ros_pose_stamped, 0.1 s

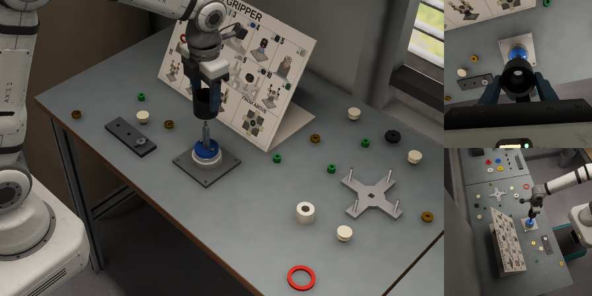R 515 -104 208, -1 0 -100, -16 -99 0, 57. Base. Camera -181 -833 1068, 50 49 -71, 70 -72 0
pose: {position: {x: 0.5151, y: -0.1035, z: 0.2085}, orientation: {x: -0.997, y: 0.081, z: 0.005, w: 0.002}}
gripper: {position: 0.0571}
base: {forward: 0.0000, left: 0.0000, turn_left: 0.000}

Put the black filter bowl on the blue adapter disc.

pose: {position: {x: 0.5138, y: -0.1035, z: 0.1873}, orientation: {x: -0.997, y: 0.081, z: 0.004, w: 0.002}}
gripper: {position: 0.0440}
